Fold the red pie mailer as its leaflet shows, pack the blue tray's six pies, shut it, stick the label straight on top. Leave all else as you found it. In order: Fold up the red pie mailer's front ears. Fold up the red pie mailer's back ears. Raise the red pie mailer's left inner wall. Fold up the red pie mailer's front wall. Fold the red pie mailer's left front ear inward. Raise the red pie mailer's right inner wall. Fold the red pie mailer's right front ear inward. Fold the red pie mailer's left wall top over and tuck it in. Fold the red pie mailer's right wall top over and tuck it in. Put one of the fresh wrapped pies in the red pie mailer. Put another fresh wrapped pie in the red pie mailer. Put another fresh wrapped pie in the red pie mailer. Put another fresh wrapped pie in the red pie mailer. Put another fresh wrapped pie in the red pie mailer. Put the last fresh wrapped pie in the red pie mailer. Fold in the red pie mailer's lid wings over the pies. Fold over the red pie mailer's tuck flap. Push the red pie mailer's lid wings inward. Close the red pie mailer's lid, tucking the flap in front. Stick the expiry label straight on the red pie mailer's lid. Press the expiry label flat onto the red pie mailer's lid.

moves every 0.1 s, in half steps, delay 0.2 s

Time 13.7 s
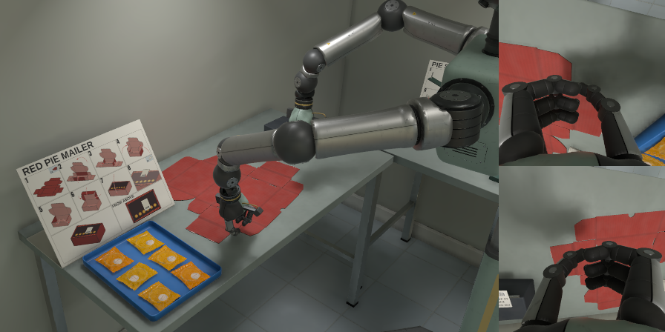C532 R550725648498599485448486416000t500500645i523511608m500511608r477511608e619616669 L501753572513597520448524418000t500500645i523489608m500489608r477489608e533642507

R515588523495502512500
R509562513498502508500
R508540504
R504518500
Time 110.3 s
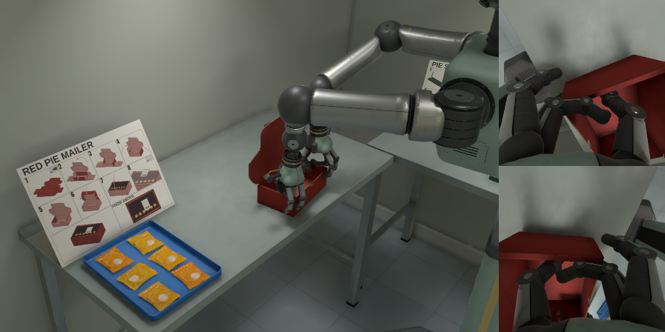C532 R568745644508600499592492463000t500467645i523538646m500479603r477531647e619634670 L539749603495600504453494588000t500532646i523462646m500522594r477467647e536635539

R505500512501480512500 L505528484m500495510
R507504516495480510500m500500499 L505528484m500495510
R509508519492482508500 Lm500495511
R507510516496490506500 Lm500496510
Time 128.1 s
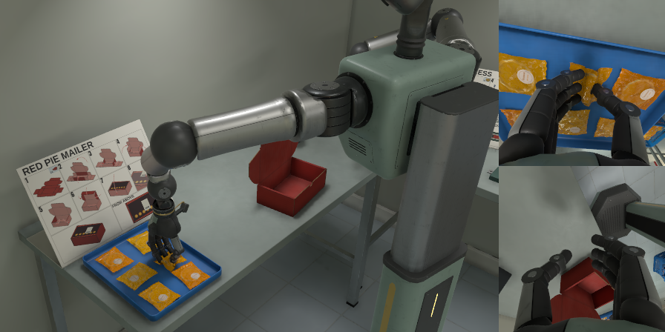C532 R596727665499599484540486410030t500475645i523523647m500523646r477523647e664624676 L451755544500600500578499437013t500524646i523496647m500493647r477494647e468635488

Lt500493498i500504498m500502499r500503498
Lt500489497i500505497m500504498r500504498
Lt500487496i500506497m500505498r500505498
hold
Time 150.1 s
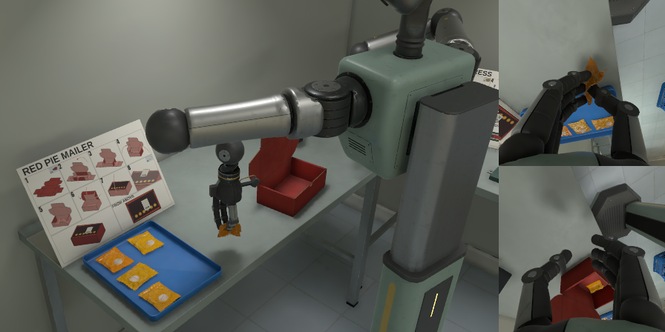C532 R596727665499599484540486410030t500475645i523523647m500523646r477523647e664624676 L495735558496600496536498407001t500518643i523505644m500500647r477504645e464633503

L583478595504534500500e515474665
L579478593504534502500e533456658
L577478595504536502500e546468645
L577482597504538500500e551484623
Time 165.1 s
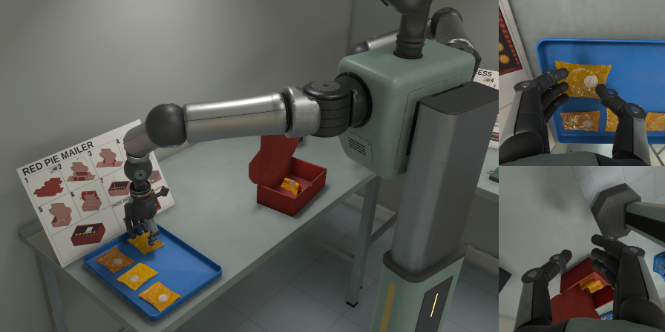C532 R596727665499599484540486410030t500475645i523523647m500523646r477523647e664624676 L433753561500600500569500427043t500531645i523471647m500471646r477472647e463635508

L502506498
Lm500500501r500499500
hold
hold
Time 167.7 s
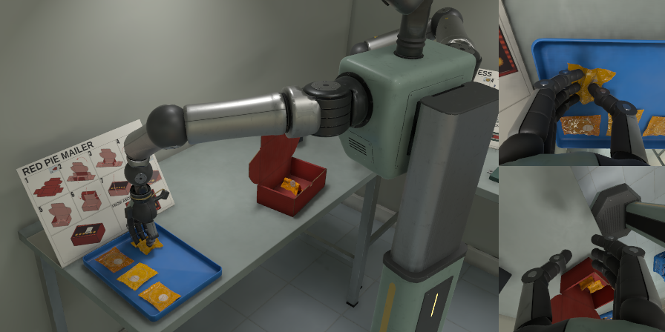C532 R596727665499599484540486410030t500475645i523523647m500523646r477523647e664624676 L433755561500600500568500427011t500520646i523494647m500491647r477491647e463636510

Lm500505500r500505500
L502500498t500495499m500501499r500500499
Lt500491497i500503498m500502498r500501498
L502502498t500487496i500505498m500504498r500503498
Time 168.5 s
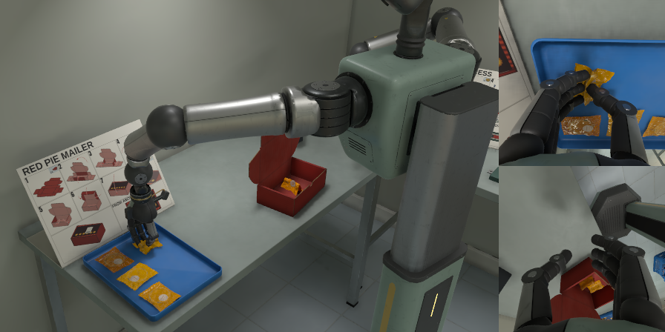C532 R596727665499599484540486410030t500475645i523523647m500523646r477523647e664624676 L433756561500600500568500427002t500516644i523501646m500497646r477498645e463636510

Lm500506498
hold
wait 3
L500488498
L502474498
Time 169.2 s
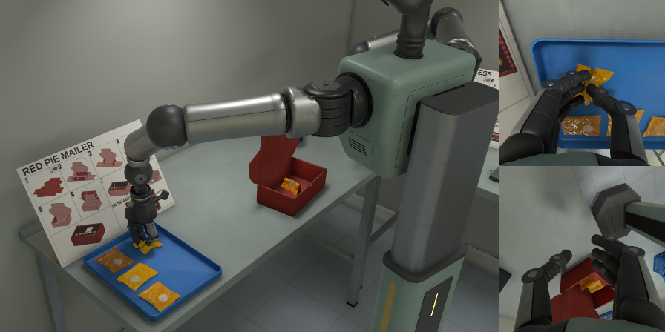C532 R596727665499599484540486410030t500475645i523523647m500523646r477523647e664624676 L433756561500600500568500427001t500515644i523503645m500497646r477499645e463636510

L504450500
L512432503500500502500t500492497i500502499r500503499
L543432512498506504500i500502499
L581446525498514504500
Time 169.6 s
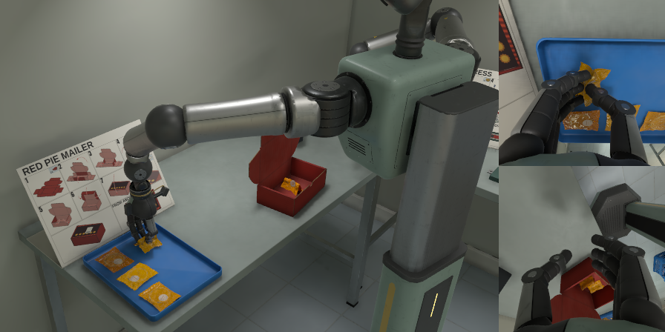C532 R596727665499599484540486410030t500475645i523523647m500523646r477523647e664624676 L433752561500600500568500427001t500514644i523503645m500496647r477499645e463634507

L606466534498522504500e500486498
L614484533500526504500m500508496e497494510
L616486533500534502500e495494522
L617482529498542500500
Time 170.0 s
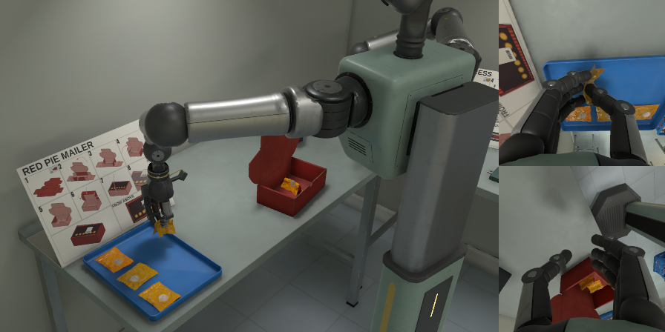C532 R596727665499599484540486410030t500475645i523523647m500523646r477523647e664624676 L447739565497600500561502421001t500513644i523504644m500495647r477501644e464630502

L615478527498544502500
L617476529498544502500
L619478529498544502500e492490576
L617484529498540502500
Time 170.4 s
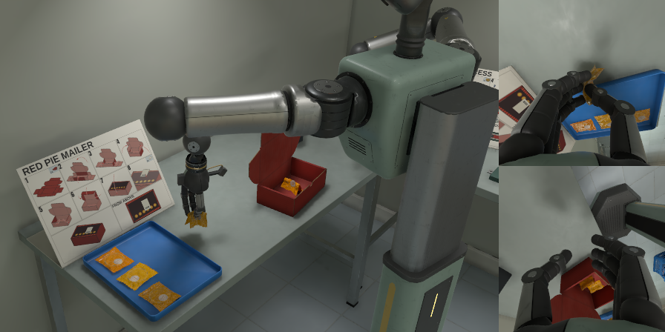C532 R596727665499599484540486410030t500475645i523523647m500523646r477523647e664624676 L469736571495600500539502408001t500513644i523505644m500495647r477502644e463629507

L617490529496540502500
L615494529494540502500
L614492539494544504500e525496654
L609490550496546504500m500509497e548474669
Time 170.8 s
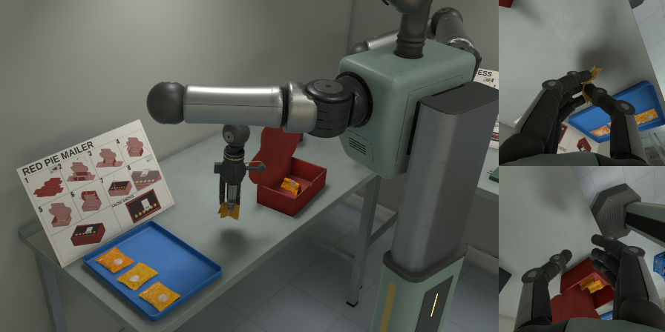C532 R596727665499599484540486410030t500475645i523523647m500523646r477523647e664624676 L497732578493600500505501400001t500513643i523505644m500495647r477502644e462628526

L600486566500546504500e563470658
L586482579504542504500e572464634
L573484588504536502500t500493497e570462608
L563490596504528502500e569478590
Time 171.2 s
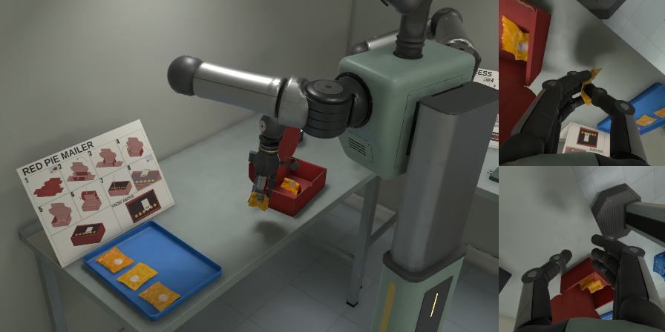C532 R596727665499599484540486410030t500475645i523523647m500523646r477523647e664624675 L521730590489599501471497404001t500513643i523505644m500495648r477502644e471624560

L556498601504522500500e564498574
L551504597502516498500
L540512578502510498500
L527520554502508498500
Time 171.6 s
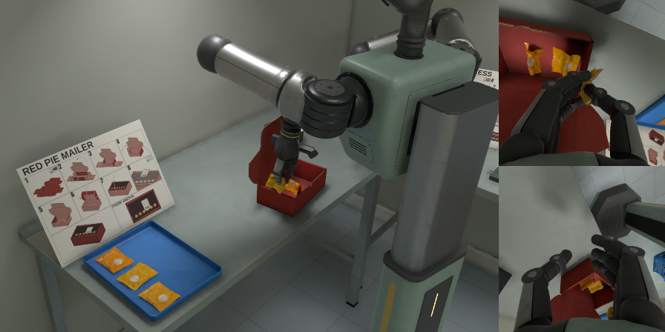C532 R597727665499599484540486410030t500475645i523523647m500523646r477523647e664624675 L535728611488599505450498413000t500513643i523505644m500495648r477502644e486619582

L515514523
hold
hold
hold
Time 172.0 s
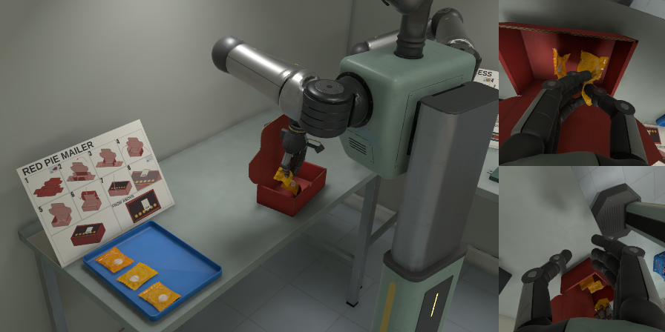C532 R597727665499599484540486410030t500475645i523523647m500523646r477523647e664624675 L542732624489599506445499416000t500513643i523505644m500495648r477502644e494623589

hold
hold
L498500498
L496500496
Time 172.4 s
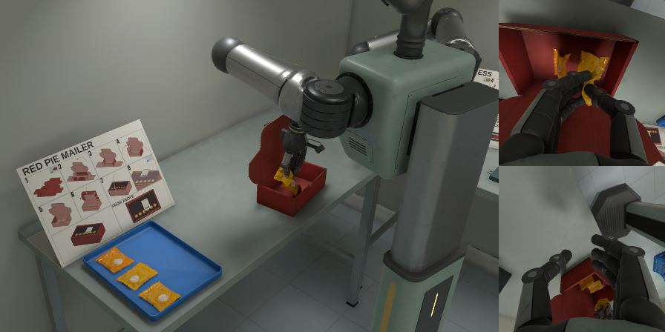C532 R597727665499599484540486410030t500475645i523523647m500523646r477523647e664624675 L542732623489599507445500416000t500513643i523505644m500495648r477502644e493623589

hold
hold
hold
hold
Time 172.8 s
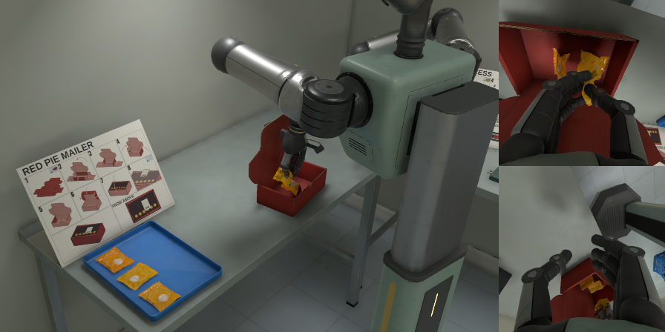C532 R597727665499599484540486410030t500475645i523523647m500523646r477523647e664624675 L542732623489599507445500416000t500513643i523505644m500495648r477502644e493623589

hold
hold
hold
L496536498
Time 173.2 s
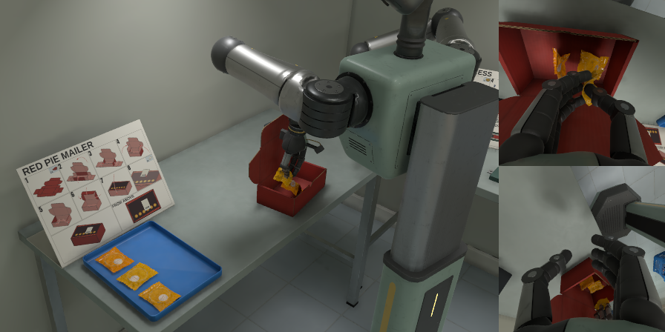C532 R597727665499599484540486410030t500475645i523523647m500523646r477523647e664624675 L542732623489599507445500416000t500513643i523505644m500495648r477502644e493623589

L494572500e506548508
L492580500e506550506
L492568502e508544504
L496550500
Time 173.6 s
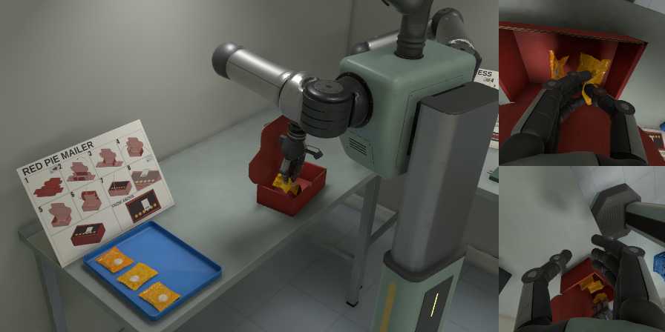C532 R597727665499599484540486410030t500475645i523523647m500523646r477523647e664624675 L541740623489599506445500416000t500513643i523505644m500495648r477502644e494628589

L498532498
L498516498
hold
hold
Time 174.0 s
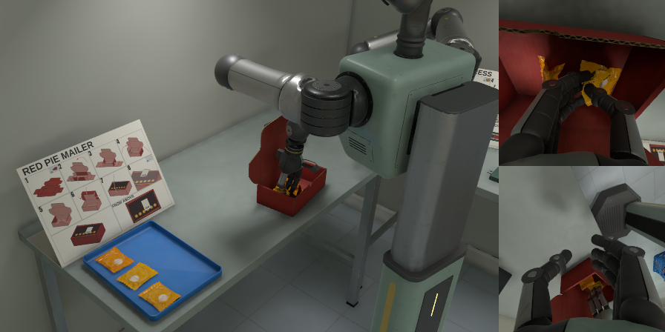C532 R597727665499599484540486410030t500475645i523523647m500523646r477523647e664624676 L541751624489599507445500416000t500513643i523505644m500495648r477502644e495636590

hold
hold
Lt500494498i500499500m500508496r500500501
Lt500501500i500490502m500498498r500491502
Lt500512501i500475503m500484499r500481502
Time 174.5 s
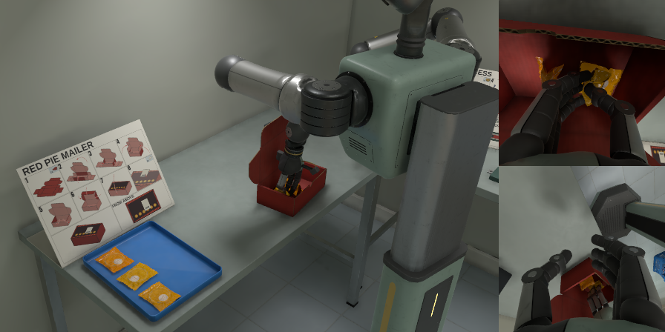C532 R597727665499599484540486410030t500475645i523523647m500523646r477523647e664624676 L540752624489599507445500416000t500513643i523505644m500495648r477501644e495636590

Lt500517502i500471502m500479499r500476501
Lt500517502i500478501
Lt500511501i500484500m500487500r500484500
Li500492500m500493500
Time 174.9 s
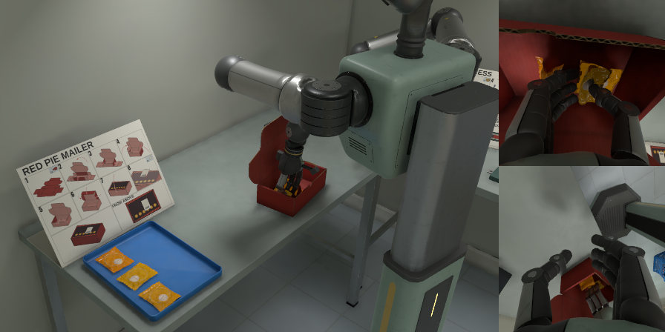C532 R597727665499599484540486410030t500475645i523523647m500523646r477523647e664624676 L540752624489599507445500416024t500523645i523482647m500481647r477483646e495636590

hold
hold
hold
hold
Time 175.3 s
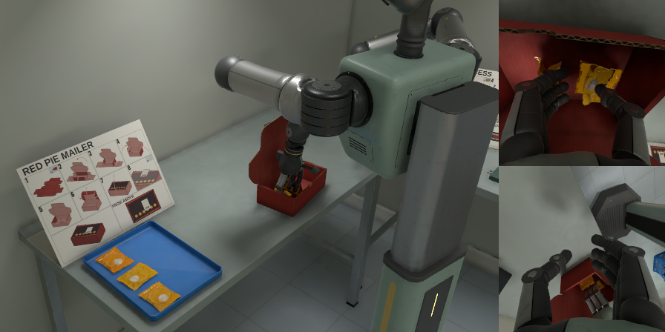C532 R597727665499599484540486410030t500475645i523523647m500523646r477523647e664624676 L540752624489599507445500416041t500530645i523472647m500472647r477472646e495636590

hold
L500496496
L500486496
L502474496
L504456494
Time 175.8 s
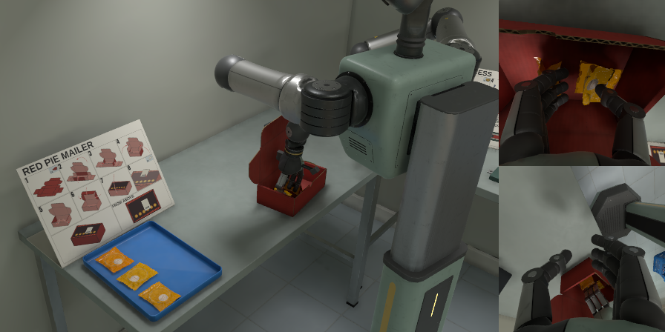C532 R597727665499599484540486410030t500475645i523523647m500523646r477523647e664624676 L540751624489599507445500416042t500530645i523471647m500471647r477471646e495636590

L504442494
L506434494
L506440494e498458498
L502466496
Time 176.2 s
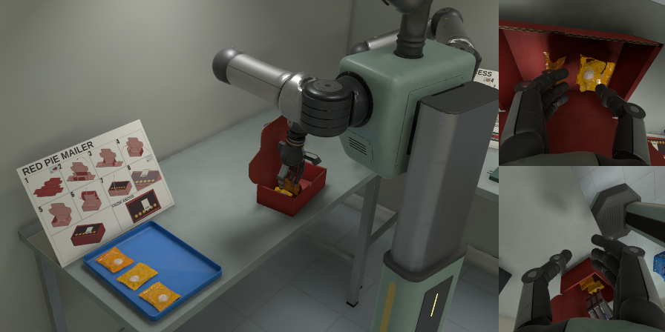C532 R597727665499599484540486410030t500475645i523523647m500523646r477523647e664624676 L541741624489599507445500416042t500531645i523471647m500471647r477471646e494631589

hold
hold
hold
hold
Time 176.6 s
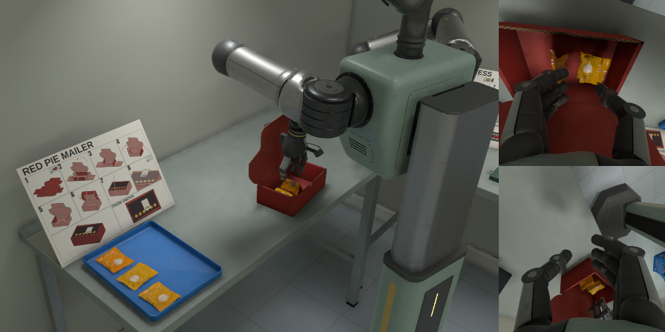C532 R597727665499599484540486410030t500475645i523523647m500523646r477523647e664624675 L542735623489599507445500416042t500531645i523471647m500471647r477471646e493625589

L498496492500500498500
L488486473498496496500
L473480450496490494500
L452488423494482492500
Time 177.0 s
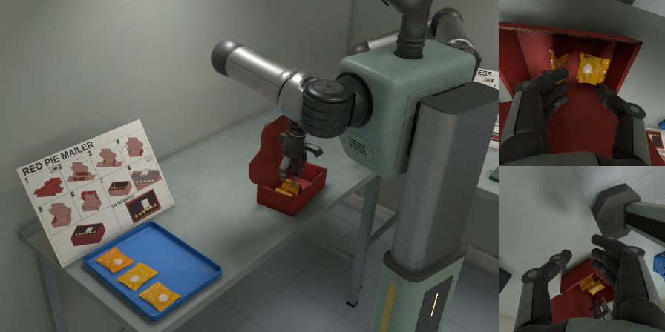C532 R597727665499599484540486410030t500475645i523523647m500523646r477523647e664624675 L541735622490599506445500416042t500531645i523471647m500471647r477471646e493625589

L438500400493476490500e421502411
L430508392493474490500e422500397
L426508392493472490500e427502384
L422506395492468492500e435504374
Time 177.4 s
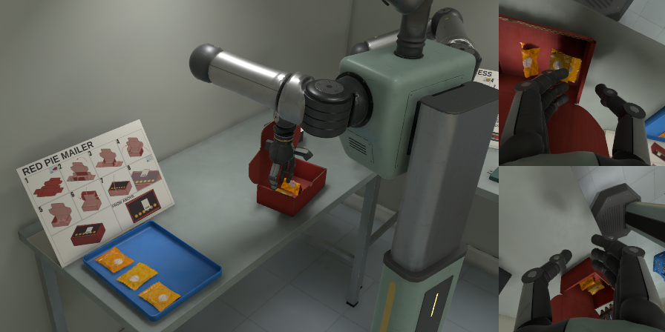C532 R597727665499599484540486410030t500475645i523523647m500523646r477523647e664624676 L530733605496600501458499409042t500531645i523471647m500471647r477471646e480624575

L417504403492466494500e444502363
L411502411492464494500e456508353
L405500414494460492500e469518336
L397498418496456492500e487516335
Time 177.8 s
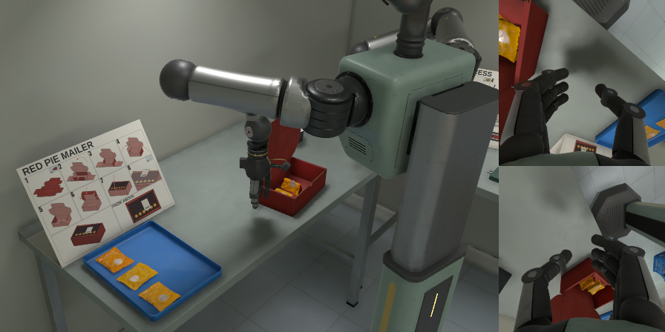C532 R596727665499599484540486410030t500475645i523523647m500523646r477523647e664624676 L515734586502600497478497403042t500531645i523471647m500471647r477471646e465624547

L394500420496456492500e503512348
L394502428498454494500e517510373
L394506432498454496500e522508395
L392510434494454498500e520508425
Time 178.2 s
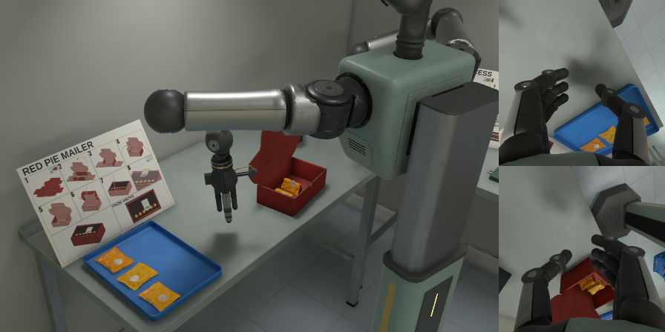C532 R596727665499599484540486410030t500475645i523523647m500523646r477523647e664624675 L490735566511599495513494401042t500531645i523471647m500471647r477471646e462627511

L395510436492456500500e515506451
L394510432490456503500e510504465
L396510428488458507500
L400508426491460512500
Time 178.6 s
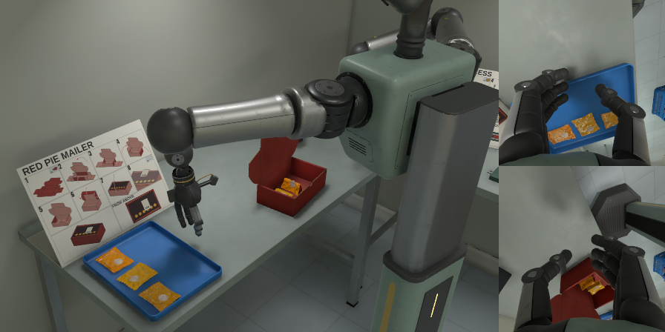C532 R596727665499599484540486410030t500475645i523523647m500523646r477523647e664624676 L466737552514599496546489412042t500531645i523471647m500471647r477471646e467629492

L404504420495462514500
L411502415501466516500
L423506415507470516500
L446520433507478514500
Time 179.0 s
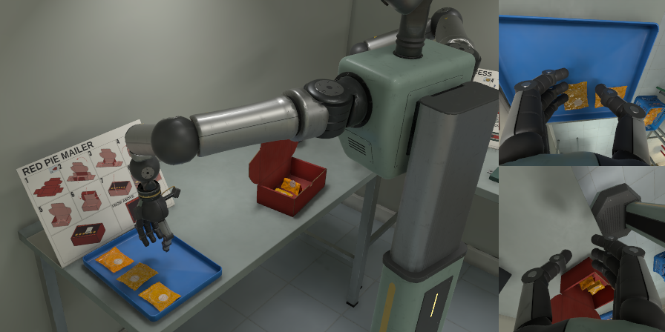C532 R596727665499599484540486410030t500475645i523523647m500523646r477523647e664624676 L444739535509599494571490430042t500531645i523471647m500471647r477471646e470631484

L468530462505488510500
L489520489502496506500
hold
hold
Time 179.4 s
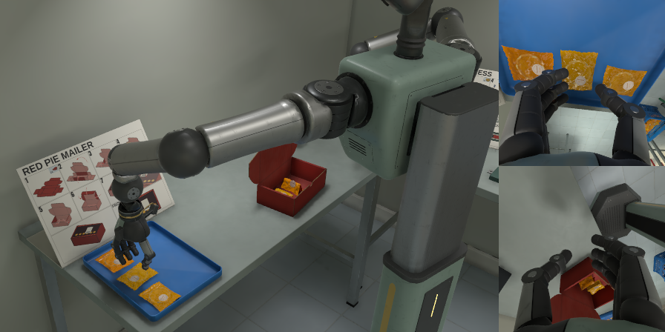C532 R596727664499599484540486409030t500475645i523523647m500523646r477523647e664624676 L434743524501600500580499440042t500531645i523471647m500471647r477471646e475632476

L504498498
L502502498
L500526500500496500500
L498548502500492500500
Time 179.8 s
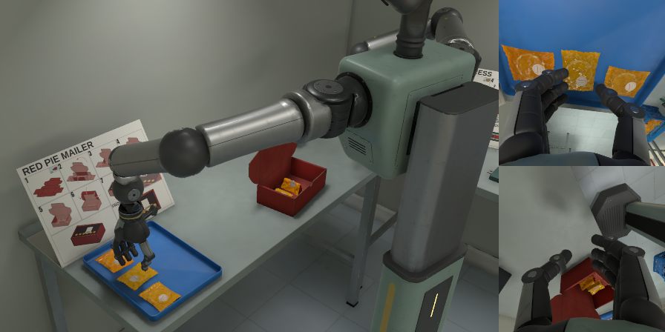C532 R596727665499599484540486410030t500475645i523523647m500523646r477523647e664624676 L433744524500600499580500440042t500531645i523471647m500471647r477471646e475632476

L498548502
L500534502
L502522500
L504514498
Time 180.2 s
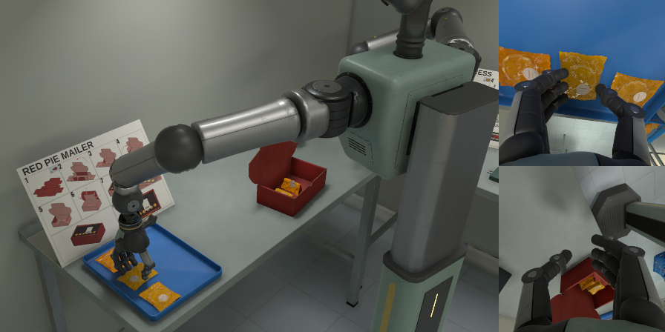C532 R596727665499599484540486410030t500475645i523523647m500523646r477523647e664624676 L432753524501600499582499443042t500531645i523471647m500471647r477471646e472633481

hold
hold
Li500499500
Li500498500
